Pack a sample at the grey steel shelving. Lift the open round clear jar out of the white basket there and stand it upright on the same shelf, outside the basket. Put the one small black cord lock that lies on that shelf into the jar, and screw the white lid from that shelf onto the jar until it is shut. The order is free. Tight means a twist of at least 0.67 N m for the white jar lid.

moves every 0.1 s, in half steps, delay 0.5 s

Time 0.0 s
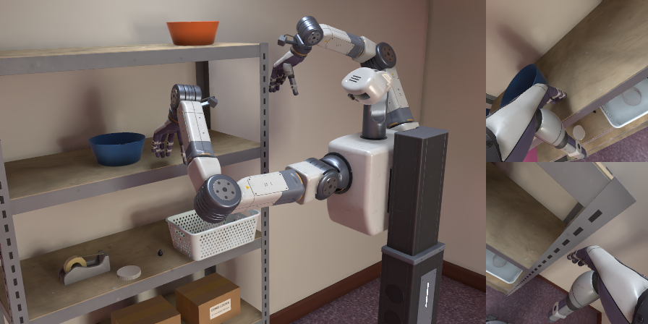C516 R532557662500600500438500578096t515488623i521606624m504606625r487607622l472604602e617534683 L446599605500600500562500422096t515512623i521394624m504394625r487393622l472396602e482605529

hold
B495500498
B484500494
B468500489
B453500484
B444499480
B441498479
B444498480
B452497483
B466497487
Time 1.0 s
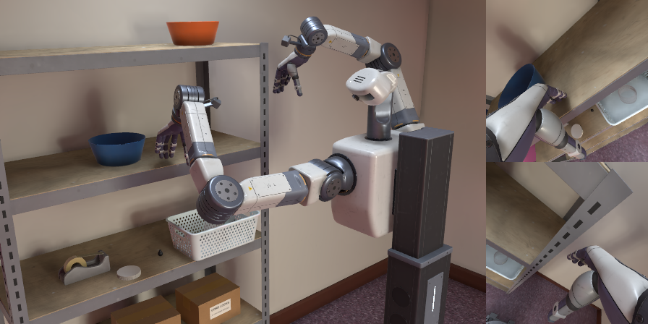C516 R540557656500600499440501580096t515488623i521606624m504606625r487607622l472604602e626534674 L452599602501600500560499420096t515512623i521394624m504394625r487393622l472396602e487605523

B483499494
hold
hold
hold
hold
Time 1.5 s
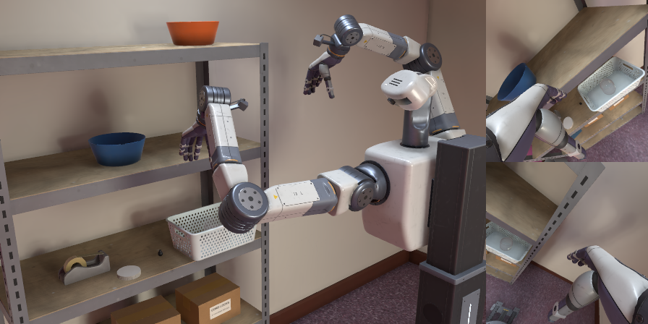C516 R562557639500600500445500584096t515488623i521606624m504606625r487607622l472604602e648534652 L471598590500600500555500416096t515512623i521394624m504394625r487393622l472396602e499605511

hold
hold
hold
hold
hold
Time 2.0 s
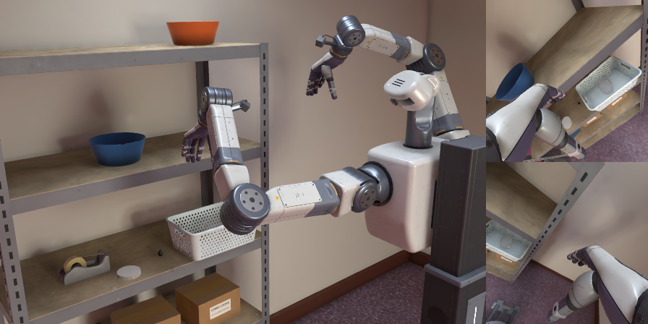C516 R562557639500600500445500584096t515488623i521606624m504606625r487607622l472604602e648534651 L471599591500600500555500416096t515512623i521394624m504394625r487393622l472396602e499605511

hold
hold
hold
hold
hold
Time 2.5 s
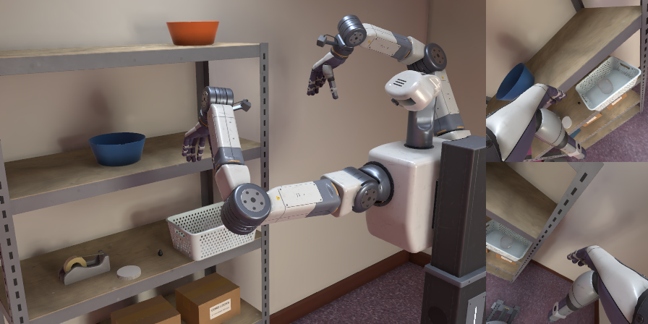C516 R562557639500600500445500584096t515488623i521606624m504606625r487607622l472604602e648534651 L471599590500600500555500416096t515512623i521394624m504394625r487393622l472396602e499605511

hold
hold
Lm500503500
Li498500500m500520498r500513502l500503502
Li496500500m500547483r501546492l502524507
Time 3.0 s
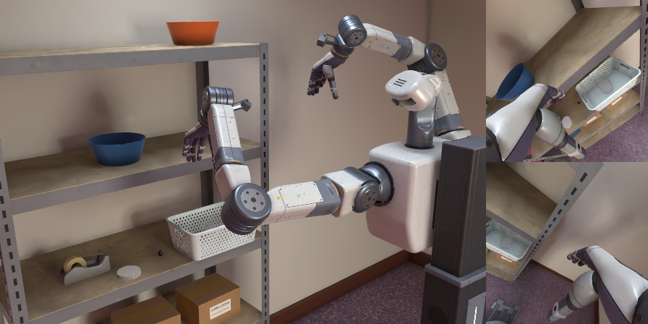C516 R562557639500600500445500584096t515488623i521606624m504606625r487607622l472604602e648534651 L471599590500600500555500416096t515512623i521394624m504394625r487393622l472396602e499605511

Li495500500m502556459r502561468l506556494
Lm502539454r502550450l507561465
Li498500500m502516467r501520456l504538454
Lr501504475l501510464
Ll500499488
Lt500498501i500502501m500500499r501500496l501499495
R496510498496496502500 L498510498t500488501i500511501r500500498
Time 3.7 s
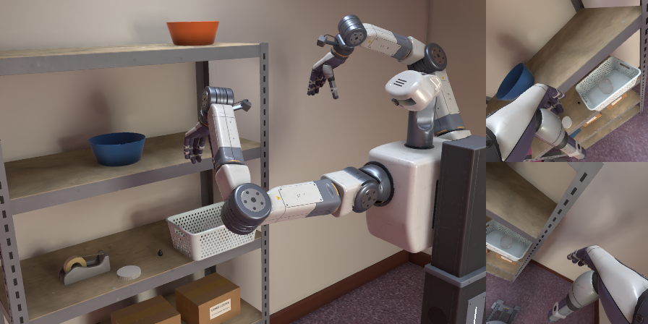C516 R562557639500600500445500584096t515488623i521606624m504606625r487607622l472604602e648534651 L471599590500600500555500416075t515512623i517395624m505449597r488449603l476439605e499605511

R490524493492490506500 L496526498
R480542491483482511500 L494546496502498502500t500487501i499513498
R475554489479476515500 L492560494504498502500i499513488
R473564486475474517500 L490568493504498502500t500497498i501515483
R473566482475474519500 L490570493502498502500t500494493i501511486
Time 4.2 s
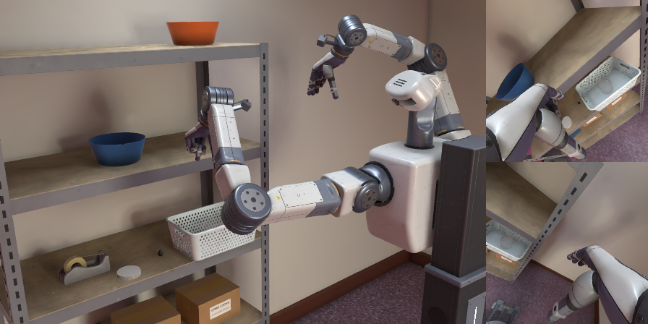C516 R562557639500600500445500584096t515488623i521606624m504606625r487607622l472604602e648534652 L471599590500600500555500416069t515511623i516396624m506457575r490460567l479461561e499606511

R473568482475476521500 L488570493502498502500t500490485i501510493
R475568481475476523500e511550563 L488570495504498502500t500489483i501508498
R477570481475478523500 L484568499t501490488
R481572481477478525500 L484570503502498502500t501490495
R481576481476482527500 L480568507502498502500t500499500i501503499m500500499l500500499
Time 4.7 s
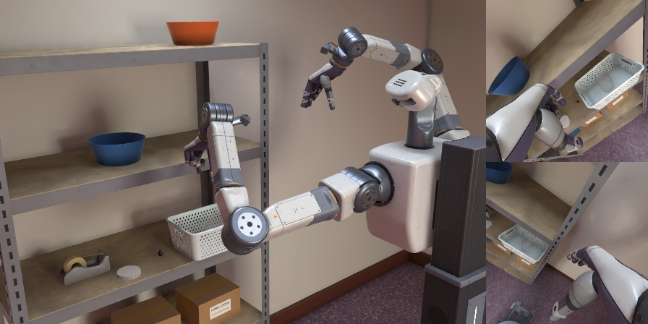C516 R557569635491598483431506572096t515488623i521606624m504606625r487607622l472604602e650543666 L469612589499600503556503417042t515496624i516421611m506457575r490460566l479461560e499627515

R483578483476484529500 L477566511502498502500t500503500i500501500
R485578485476486531500 L475562513502498502500t501498499
R485580487476488533500 L473564517t501495499
R486582491476492533500 L471562520502498502500t500495499i500499500m500500501
R486586495476494533500 L469560522i500501500
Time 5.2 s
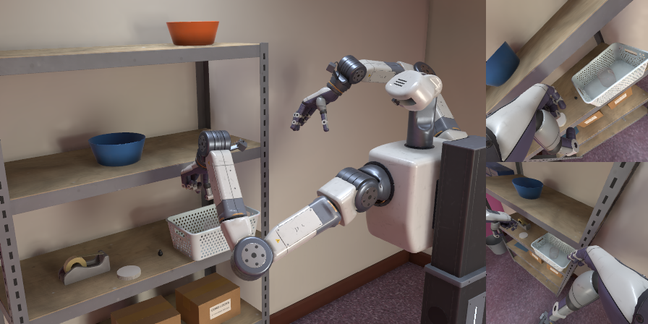C516 R550586629477589461417504556096t515488623i521606624m504606625r487607622l472604602e652557681 L465629589497600505557506418021t516479607i517430607m506457575r490460566l479461560e504645518

R488588499478496533500 L469556524502498500500t500495498i501506498m500500498r500500498l500500499
R490592503478500535500 L467554526502498500500t500499500i500501500m500499500r500500501l501500500
R490592507480504537500 L466552528i499498501r500500501l500500501
R491590514482508535500 L466548528500498502500i499496501m500500501
R493578516484510531500e525710485 L473540525
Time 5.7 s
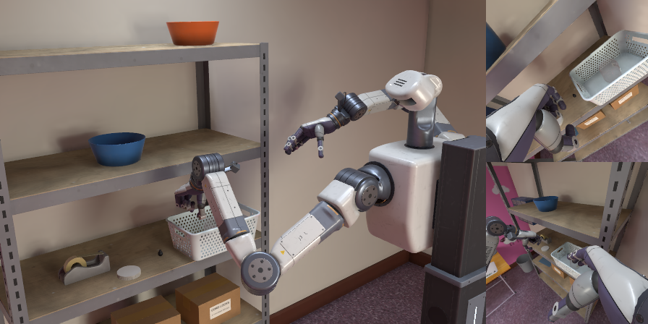C516 R546606625461571441413491548096t515488623i521606624m504606625r487607622l472604602e653576693 L459645593496600507558508419018t517477606i517431607m506457574r490460566l479461559e509653519

R495564512487510523500e528704459 L477530521500498500500e494498508
R495552512491510518500e530700434 L483522517
R497550514493508516500e533688412 L483518515
R497554516491510518500e538676390 L483522515
R499562520491512518500e543662368 L481524517500498500500
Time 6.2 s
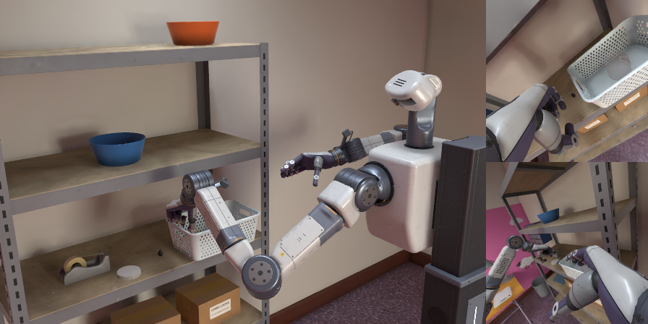C516 R543627626443546432418475552096t515488623i521606624m504606625r487607622l472604602e654625699 L450658599496600507559508420017t517475606i517431608m506456574r490460566l478461560e509656522

R499566520489516519500e544638356 L479524521498498500500
R501574524489518519500e546614352 L477526525
R502588530489524523500e547596342 L472530531498500500500
R506600536487528523500e545576340 L468534534498498500500
R508606538489532523500e536552352 L466532536498498498500
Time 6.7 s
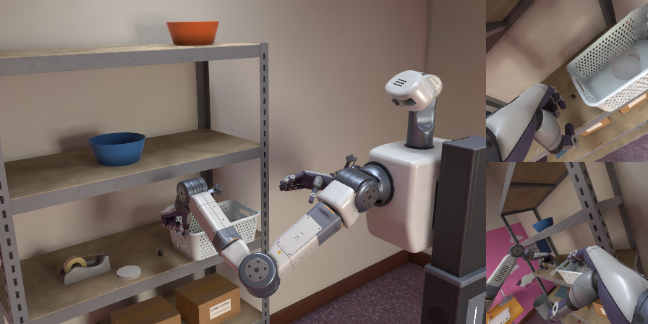C516 R541641630430528434429466561096t515488623i521606624m504606625r487607622l472604602e662669676 L445664604496600507560508420017t517476606i517430608m506457574r490460566l478461560e507656525

R512604539489534521500 L466532536498498498500
R518602537491536520500e516520391 L464532536496498498500
R522600537491536516500e511512416 L466532538496498500500
R526596537491538512500e507506438 L466530538496498500500
R530590534493538510500e503504454 L470530534
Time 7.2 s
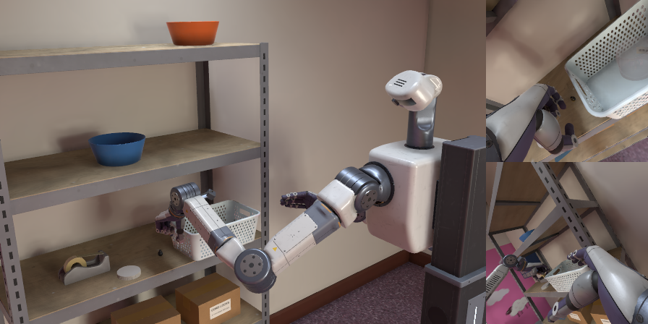C516 R542659638416510446447461575096t515488623i521606624m504606625r487607622l472604602e673691640 L439671611497600505561506421017t517476606i517430608m506457574r490460566l478461560e504655533

R535586528494540508500e502502468 L472530531498500500500
R537580524494538506500e499500482 L477528525
R533568522494534504500e495500482 L483524521
R529556518496528502500e491502477 L487520515500498500500
R521542511498522502500 L493516510
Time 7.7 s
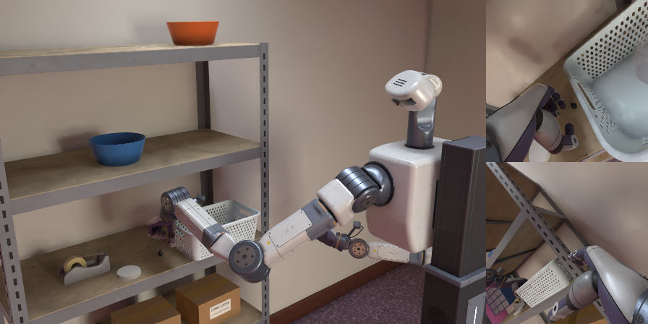C516 R546684649403494475479462590096t515488623i521606624m504606625r487607622l472604602e676694620 L431679620499600502562502422017t517476606i517430608m506457574r490460566l478461560e501655546

R516528507500516502500 L496510506
L498504502
R502504502
hold
hold
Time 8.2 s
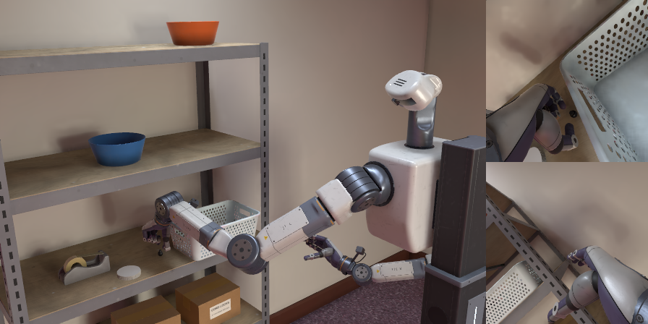C516 R555702656401490505509466594096t515488623i521606624m504606625r487607622l472604602e675694615 L426685626499600501562502422017t517476606i517430608m506457574r490460566l478461560e500655553

hold
L498502502
L496506506
L494508508
L494510506
L498512502
L500512500
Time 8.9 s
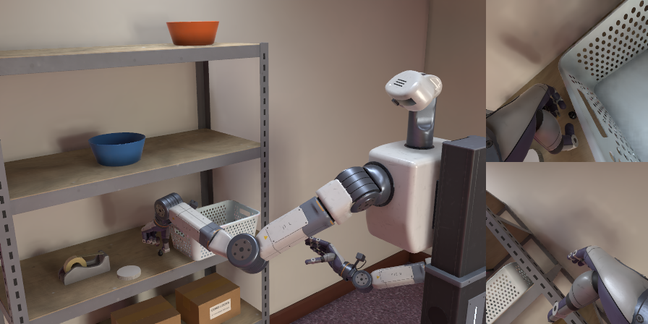C516 R556704656401489509512466593096t515488623i521606624m504606625r487607622l472604602e675694614 L426686626499600501563502422017t517476606i517430608m506457574r490460566l478461560e500655553

L500512500
L500512500
L500514500
L500514500
L500510500
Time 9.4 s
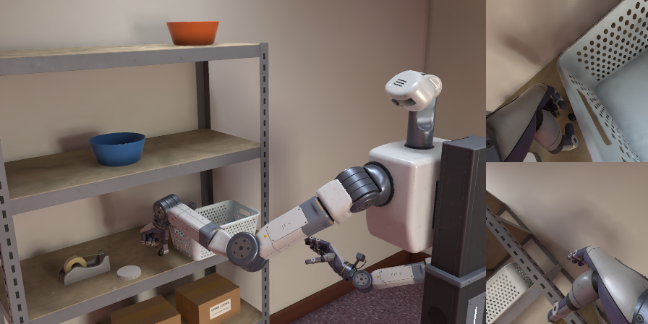C516 R556704656401489509512466593096t515488623i521606624m504606625r487607622l472604602e675694614 L424689627499600501563502422017t517476606i517430608m506457574r490460566l478461560e500655555

L500508500
L500506500
L500506500
L500506500
L500506500
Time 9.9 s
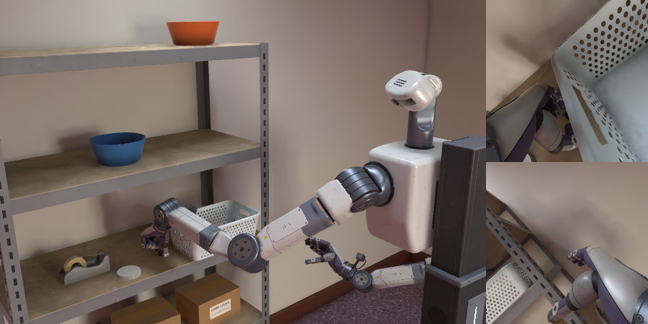C516 R556704656401489509512466593096t515488623i521606624m504606625r487607622l472604602e675694614 L424691627499600501563502422017t517476606i517430608m506457574r490460566l478461560e501656555

L500506500
L500506500
L500506500
L500506500
L500508500
